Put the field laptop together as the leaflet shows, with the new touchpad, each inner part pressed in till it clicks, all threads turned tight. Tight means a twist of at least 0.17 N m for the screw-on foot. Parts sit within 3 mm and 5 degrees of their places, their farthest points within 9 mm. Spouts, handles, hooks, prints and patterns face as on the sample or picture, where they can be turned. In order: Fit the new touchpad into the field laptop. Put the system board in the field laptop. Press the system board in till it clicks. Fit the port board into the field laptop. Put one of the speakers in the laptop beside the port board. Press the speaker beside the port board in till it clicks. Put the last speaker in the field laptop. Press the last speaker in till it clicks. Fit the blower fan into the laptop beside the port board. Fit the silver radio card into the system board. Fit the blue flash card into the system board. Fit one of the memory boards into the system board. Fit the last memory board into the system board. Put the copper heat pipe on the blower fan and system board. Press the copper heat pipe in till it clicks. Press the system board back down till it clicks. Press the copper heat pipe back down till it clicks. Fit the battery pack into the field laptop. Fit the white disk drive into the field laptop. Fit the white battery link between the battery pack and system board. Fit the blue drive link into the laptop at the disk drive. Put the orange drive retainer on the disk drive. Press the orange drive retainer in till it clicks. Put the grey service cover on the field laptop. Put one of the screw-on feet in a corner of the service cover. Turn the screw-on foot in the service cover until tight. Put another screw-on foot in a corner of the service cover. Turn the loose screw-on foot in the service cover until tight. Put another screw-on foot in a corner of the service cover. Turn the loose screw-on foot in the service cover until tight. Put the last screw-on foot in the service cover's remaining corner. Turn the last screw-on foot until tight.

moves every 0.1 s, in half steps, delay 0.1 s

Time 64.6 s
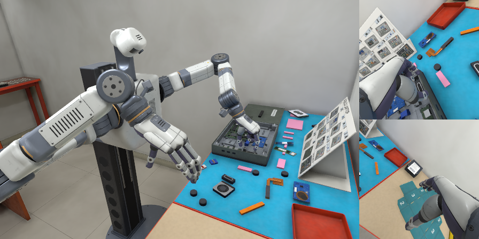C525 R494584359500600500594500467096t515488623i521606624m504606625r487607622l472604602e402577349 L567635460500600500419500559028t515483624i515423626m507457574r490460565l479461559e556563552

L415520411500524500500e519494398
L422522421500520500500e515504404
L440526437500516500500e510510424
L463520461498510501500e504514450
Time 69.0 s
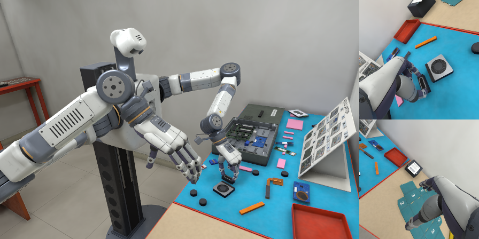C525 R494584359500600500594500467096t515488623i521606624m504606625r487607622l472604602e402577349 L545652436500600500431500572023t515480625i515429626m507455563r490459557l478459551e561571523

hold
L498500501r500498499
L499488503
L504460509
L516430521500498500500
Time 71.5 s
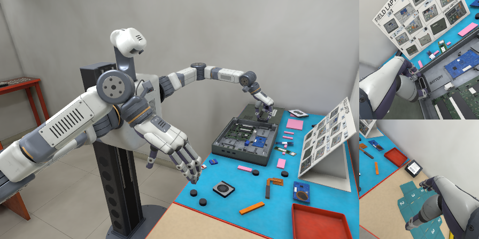C525 R494584359500600500594500467096t515488623i521606624m504606625r487607622l472604602e402577349 L612634534499600500414499550022t515480625i516429626m507455563r490457556l478459551e527582598

L522528530
hold
hold
hold
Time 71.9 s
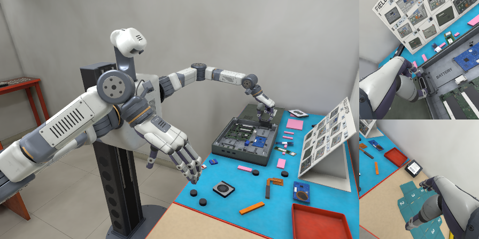C525 R494584359500600500594500467096t515488623i521606624m504606625r487607622l472604602e402577349 L615637538500600501413499550022t515480625i516429626m507455563r490457556l478459551e527582598

L500498500
hold
L501504502499498498500
L501516502497494499500
L499528503
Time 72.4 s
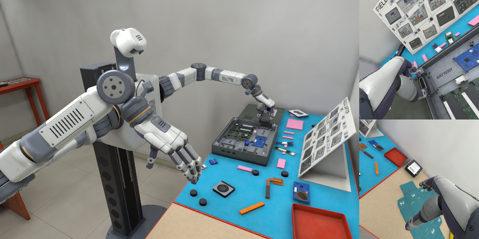C525 R494584359500600500594500467096t515488623i521606624m504606625r487607622l472604602e402577349 L615638538500600500412500548022t515480625i516429626m507455563r490457556l478459551e527582598

L499540503
L500538500
L500528500
L500512500
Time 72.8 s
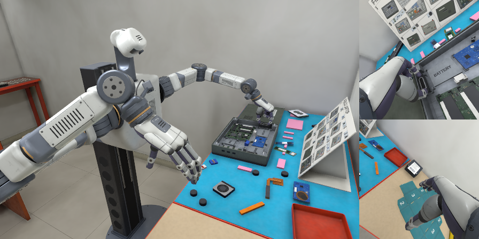C525 R494584359500600500594500467096t515488623i521606624m504606625r487607622l472604602e402577349 L615645538500600500412500547022t515480625i516429626m507455563r490457556l478459551e528583598

L500504500
hold
hold
Lt501488498i501512497m500500501r500500501
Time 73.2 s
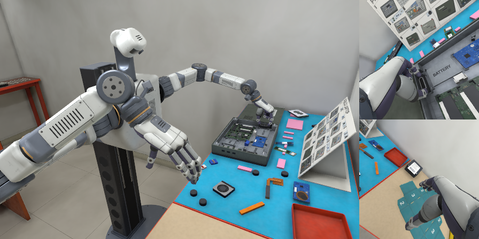C525 R494584359500600500594500467096t515488623i521606624m504606625r487607622l472604602e402577349 L615645538500600500412500547022t515480625i516429626m507455563r490457556l478459551e528583598

L500498500t500493499i500506499m500501505r500501504l500500503
L499488503t500499499i500499499m500501506r500502508l501502507
L500480504t500501500i500496500m499502508r500501506l500501505
L500482504m499500507
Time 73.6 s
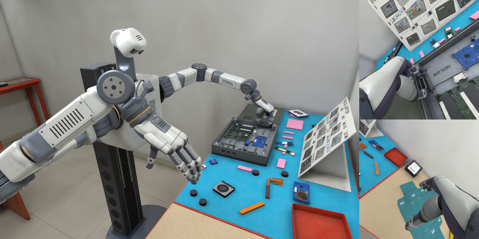C525 R494584359500600500594500467096t515488623i521606624m504606625r487607622l472604602e402577349 L615643538500600500412500547022t515479624i515428625m507457569r490459563l479460557e527583598

Lr500500502l500500502
Lm500499503r500500502
hold
Lr500501501
Lt500494500i500506500r500501501l501501501
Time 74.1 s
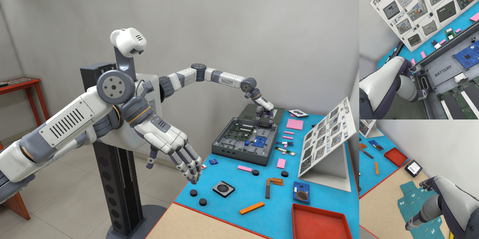C525 R494584359500600500594500467096t515488623i521606624m504606625r487607622l472604602e402577349 L615642539500600500412500547025t515481625i515425626m506457574r490459565l478460559e527583598

L502500499r500501501
Lt500494500i500506500
Lt500495500i500507500
Lt500495500i500507500
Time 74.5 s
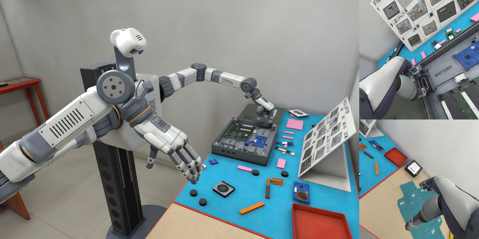C525 R494584359500600500594500467096t515488623i521606624m504606625r487607622l472604602e402577349 L615642538500600500412500547016t515475625i516431626m506456574r490460566l479461560e527583598

L500502500t500495500i500507500
Lt500495500i500507500
L500504500t500495500i500507500
L500504500t500495500
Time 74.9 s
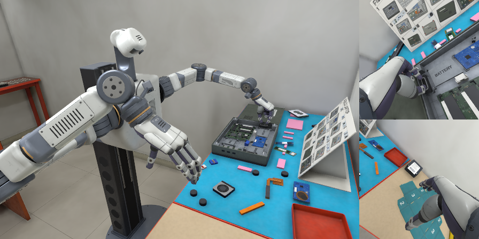C525 R494584359500600500594500467096t515488623i521606624m504606625r487607622l472604602e402577349 L615643538500600500412500547006t515469625i516440626m506456574r490460566l479461560e527583598

L500504500t500495500
L500504500t500497499i501505499
L500506500t501490497i502511496m500500498r500500498l500499498
L500506500t500498500i500500499m500500499r500500501l500499500
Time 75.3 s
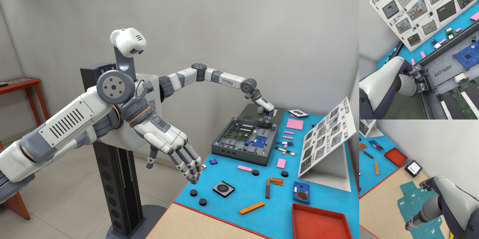C525 R494584359500600500594500467096t515488623i521606624m504606625r487607622l472604602e402577349 L615644538500600500412500547000t516462624i517448625m506456574r490460566l479461559e527583598

L500506500m500500501r500500501l500500501
L500508500i499496501m500500501r500500501
L500512500
L500512500
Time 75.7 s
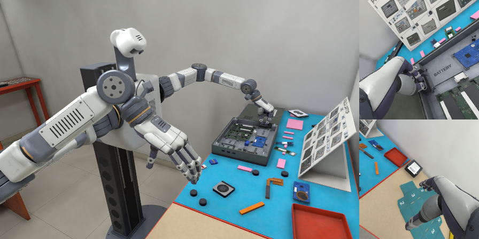C525 R494584359500600500594500467096t515488623i521606624m504606625r487607622l472604602e402577349 L615645538500600500412500547000t515462625i516445625m506456574r490460566l479461560e528583598

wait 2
L501508502
Li500499501
L501506502t500507500i499493501
L501498502t500521499i499478499
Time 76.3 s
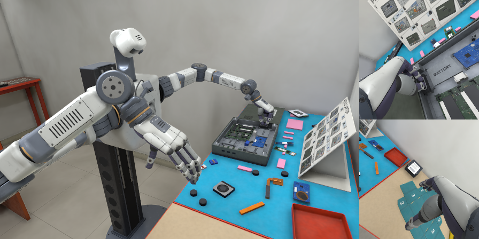C525 R494584359500600500594500467096t515488623i521606624m504606625r487607622l472604602e402577349 L615645538500600499412501547000t515462624i516445625m506456574r490460566l479461560e528583598

L497484499t500531498i499467498
L492452486500510500500t500527498i500468497
L479426468500526500500t500510500i500489500
L457430436500556500500t500499501i500503501
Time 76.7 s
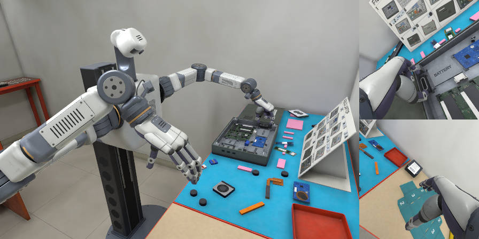C525 R494584359500600500594500467096t515488623i521606624m504606625r487607622l472604602e402577349 L614642538500600500413500549037t515488623i515416624m506456574r490460566l479461560e527583598

L436452408500580500500t500495502i500508502
L426474391500594500500t500496501i500506501e530480474
L424482385500598500500e541474465
L423488383500598500500e553468451
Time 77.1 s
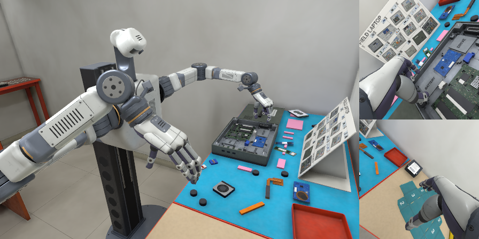C525 R494584359500600500594500467096t515488623i521606624m504606625r487607622l472604602e402577349 L604631523500600500443500582035t515487625i515419625m506456574r490460566l479461560e529581596

L421492384501600502500
L421496384501600502500
L421498384499600503500
L424500385498596501500e570478400
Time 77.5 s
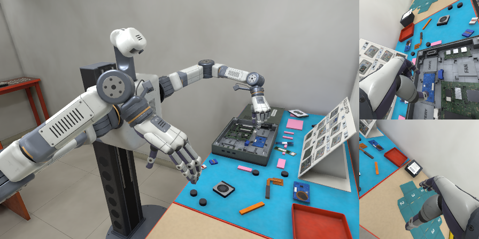C525 R494584359500600500594500467096t515488623i521606624m504606625r487607622l472604602e402577349 L587629498501600501513499599033t515486625i515420626m506456574r490460566l479461560e544575581

L422502388498596501500
L424504387500596500500
L421508384500598500500e558494359
L423510383500598500500e548494346
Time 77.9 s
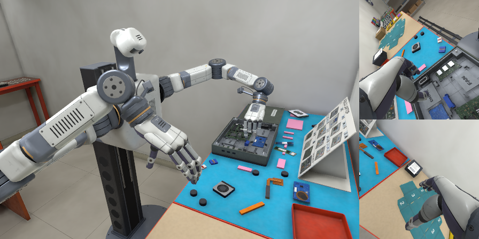C525 R494584359500600500594500467096t515488623i521606624m504606625r487607622l472604602e402577349 L573629476500600500570500571033t515486625i515420626m506456574r490460566l479461560e556572558

L422510388500598500500e536502338
L422512388501596502500e520506332
L422516388498596501500e506512323
L422520386498596501500e487514316
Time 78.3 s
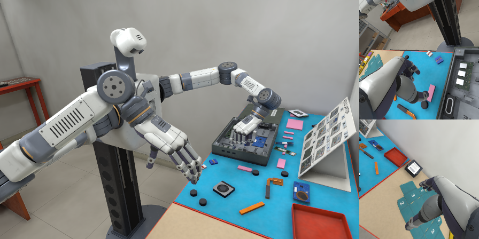C525 R494584359500600500594500467096t515488623i521606624m504606625r487607622l472604602e402577349 L558632454500600500599500514033t515486625i515420626m506456574r490460566l479461560e561573525

L422522388500598500500e467520316
L422528386500598500500e446520316
L424532391500594500500e429524328
L437536410499578498500e429528358
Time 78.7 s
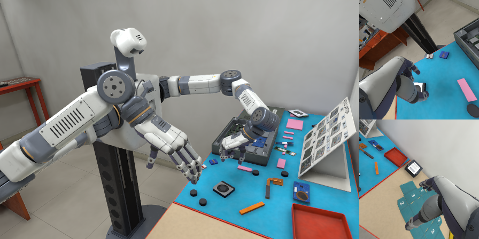C525 R494584359500600500594500467096t515488623i521606624m504606625r487607622l472604602e402577349 L543636432499600500587501451033t515486625i515420626m506456574r490460566l479461560e552577491

L454534435499556498500e443538405
L477522467499530498500e468530453
L490510487
hold
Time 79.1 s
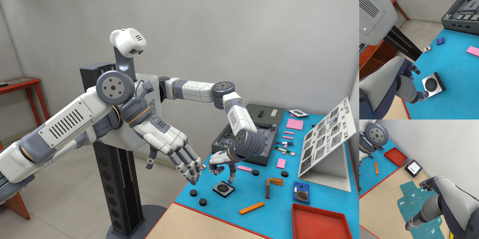C525 R494584358500600500594500467096t515488623i521606624m504606625r487607622l472604602e402577349 L535642421500600501566500425033t515486625i515420626m506456574r490460566l479461560e545582478

hold
hold
L504512505e506514508
L508526509e507530512
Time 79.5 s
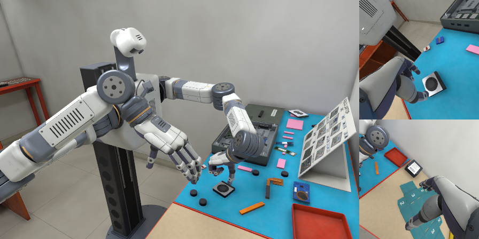C525 R494584359500600500594500467096t515488623i521606624m504606625r487607622l472604602e402577349 L535642421500600500566500425033t515486625i515420626m506456574r490460566l479461560e545583478

L514542516499500503500
L515548515
L511544510
L504532505
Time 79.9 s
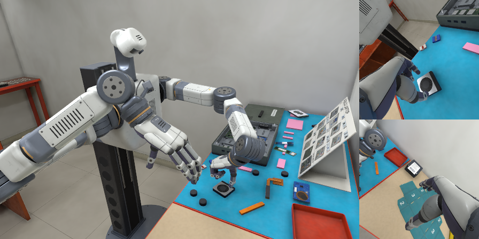C525 R494584359500600500594500467096t515488623i521606624m504606625r487607622l472604602e402577349 L538650424499600500566500425033t515486625i515420626m506456574r490460566l479461560e547589481

L501520502
L500514500
hold
hold
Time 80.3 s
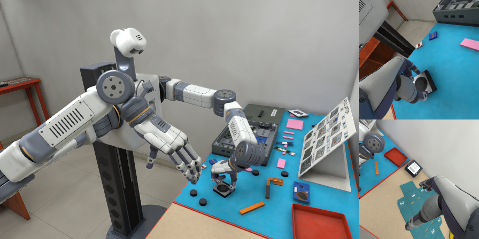C525 R494584359500600500594500467096t515488623i521606624m504606625r487607622l472604602e402577349 L538653424499600500566500425033t515486625i515420626m506456574r490460566l479461560e547591481

hold
Lt500497500i500505500
hold
Lt500496500
Li500506500
Lt500495500
hold
Li500506500
Lt500494499
L500504500
Li500505499
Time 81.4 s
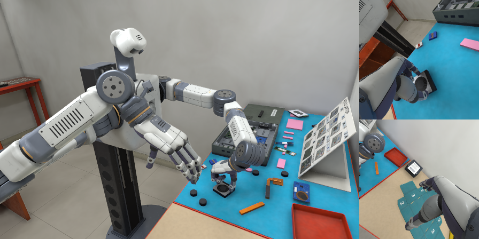C525 R494584359500600500594500467096t515488623i521606624m504606625r487607622l472604602e402577349 L538653424499600500566500425028t515484625i515424626m506456574r490460566l479461560e547591481

Lt500497500i500506499l500500499
Lt501492499i501510498m500500498r500500498l500500498
Lt501488498i502514497m500500497r500500497l501500497
Lt501487498i502515497m500500497r500500497
Lm500500497r500500497l501499497
Lm500500497r500500497
Lm500500497r500500497l500500498
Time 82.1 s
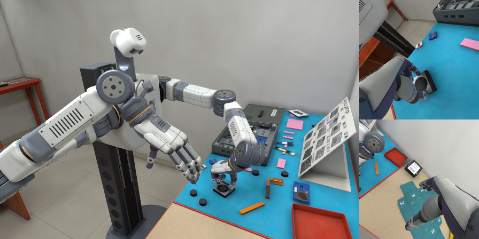C525 R494584359500600500594500467096t515488623i521606624m504606625r487607622l472604602e402577349 L538653424499600500566500425028t515484624i515425626m506456571r490460563l479461557e547591481

Lm500500497r500500497l500500498
hold
Lm500500497r500499497l500499498
hold
Lm500500497l500499498
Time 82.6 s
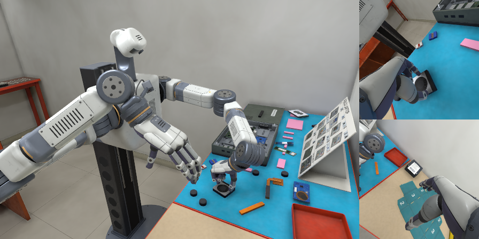C525 R494584359500600500594500467096t515488623i521606624m504606625r487607622l472604602e402577349 L538653424499600500566500425028t515484624i515425626m506456565r490459558l479460553e547591481

hold
Lm500499498r499499499
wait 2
L502498499r500499499l500499499
L503488501
L503460507500494500500
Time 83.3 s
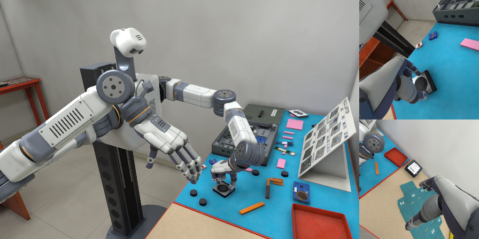C525 R494584359500600500594500467096t515488623i521606624m504606625r487607622l472604602e402577349 L538653424499600500566500425029t515484624i515425626m506455563r490458556l478458551e547591481

L505436522500484500500
L514428557500460500500e551460582
L525438592500438500500e568464632
L533450616500422500500e567472669
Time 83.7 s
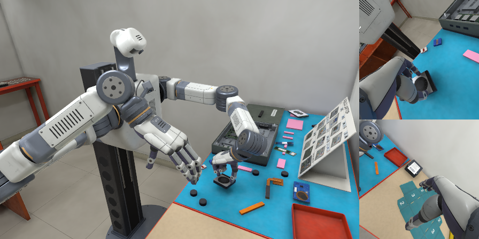C525 R494584358500600500594500467096t515488623i521606624m504606625r487607622l472604602e402577349 L540642430500600499578500437029t515484624i515425626m506455563r490458556l478458551e555584495

L536460626501414502500e554484688
L534470627501412502500e533490695
L534476627501410502500e511490700
L533482625501412502500e488488697
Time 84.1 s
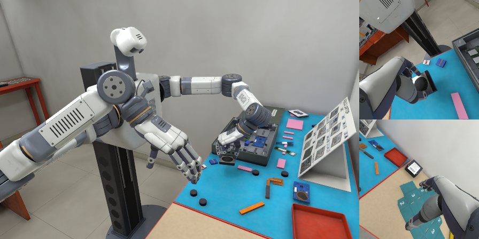C525 R494584359500600500594500467096t515488623i521606624m504606625r487607622l472604602e401577349 L546635451500600499598499481029t515484624i515425626m506455563r490458556l478458551e562582522

L534488627501412502500
L535494631501410502500
L535502631501410502500
L535508629500412500500
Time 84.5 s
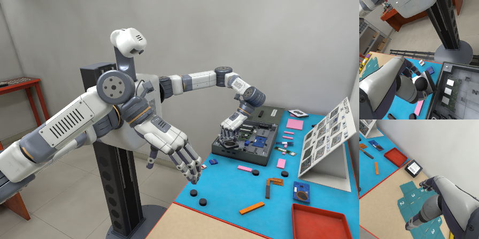C525 R494584359500600500594500467096t515488623i521606624m504606625r487607622l472604602e402577349 L553633479500600500589500546029t515484624i515425626m506455563r490458556l478458551e553581568

L534516623500416500500
L525524598500432500500
L518528571503452501500
L510520537503474501500
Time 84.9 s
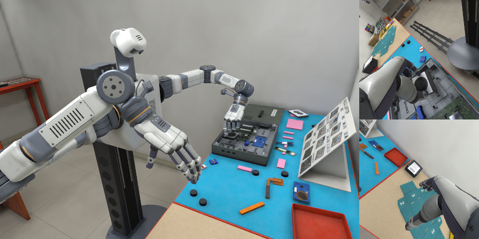C525 R494583359500600500594500467096t515488623i521606624m504606625r487607622l472604602e402577349 L558636500500600499555501584029t515484624i515425626m506455563r490458556l478458551e535584591

hold
hold
hold
L501510497499502498500
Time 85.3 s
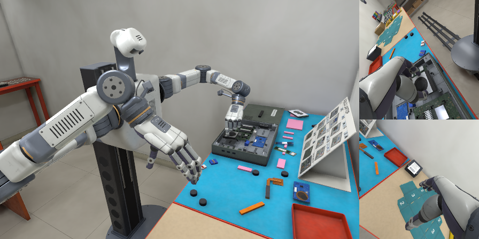C525 R494584359500600500594500467096t515488623i521606624m504606625r487607622l472604602e402577349 L559638503500600500548500588029t515484624i515425626m506455563r490458556l478458551e534584593

L500522496499500498500
L498534496
L499538498
L500532500e504500498
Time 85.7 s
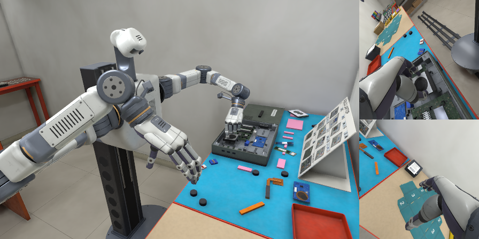C525 R494584359500600500594500467096t515488623i521606624m504606625r487607622l472604602e402577349 L559643503500600500548500588029t515484624i515425626m506455563r490458556l478458551e534585593

L500520500e504498498
L500508500e502496499
hold
hold
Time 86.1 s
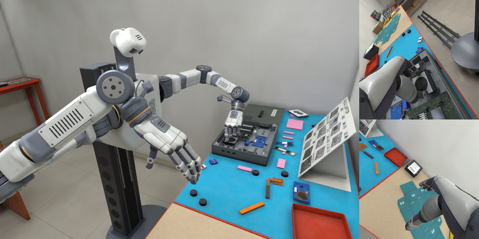C525 R494584359500600500594500467096t515488623i521606624m504606625r487607622l472604602e402577349 L559646503500600500548500588029t515484624i515425626m506455563r490458556l478458551e534585592

hold
L501510502
L501514502
L501520502
L501524502
L503528501
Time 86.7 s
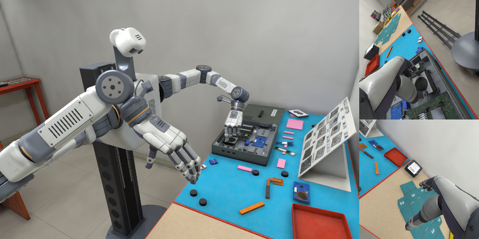C525 R493584359500600500594500467096t515488623i521606624m504606625r487607622l472604602e402577349 L559646502501600499548500588030t515485624i515426625m506455563r490458556l478458551e534585592

L503532503
hold
hold
L504530505503500501500
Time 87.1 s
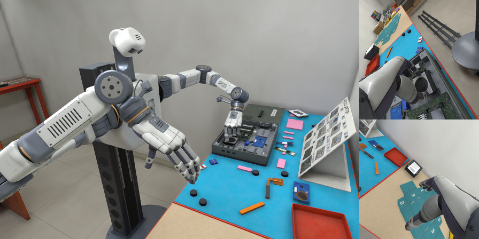C525 R493584359500600500594500467096t515488623i521606624m504606625r487607622l472604602e402577349 L558646502501600499548500588030t515486624i515427625m506455563r490458556l478458551e535585592

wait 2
L504526505t501486499i501511499m500500501r500499501l500500501
L504518505t500491500i500504500m500501505r500501504l501502502
L504510505t500498500i500496500m500499507r500502508l501503504
L503496503t500501500i500494500m500501509r500501505l501502507
L503476501i500493500m500501507r500500503l500501506
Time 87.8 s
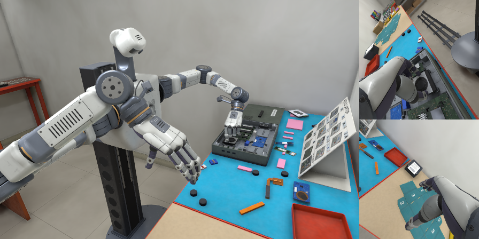C525 R494584359500600500594500467096t515488623i521606624m504606625r487607622l472604602e402577349 L559646503501600499548500588029t515485624i515425625m506455568r490459561l479460554e534585592

L500456500r500500502
L498450501i500498500m500500502l500500502
L498458501r500500502
L500476500i500501500r500500502
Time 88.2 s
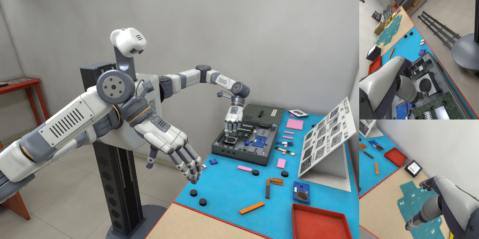C525 R494584359500600500594500467096t515488623i521606624m504606625r487607622l472604602e402577349 L559639503501600500548499588033t515486624i515419625m506457574r490459564l478461559e534584593

hold
hold
hold
L515494495500484500500t500494500i500506500
